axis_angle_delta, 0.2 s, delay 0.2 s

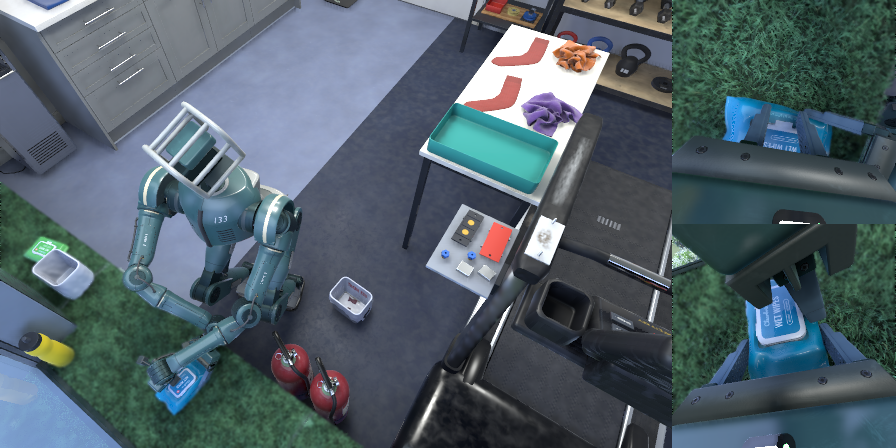R 525 34 541, 73 -27 -62, -34 -94 0, 94. L 551 -21 563, -10 -26 -96, -94 35 1, 36. Base. Camera 671 643 1990, -52 -18 -83, -31 95 -2

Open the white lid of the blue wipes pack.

right position: 0.0 0.0 0.0; gripper: 8.6
left position: 0.0 0.1 -0.1; gripper: 1.7
base: 0.0 0.0 0.0
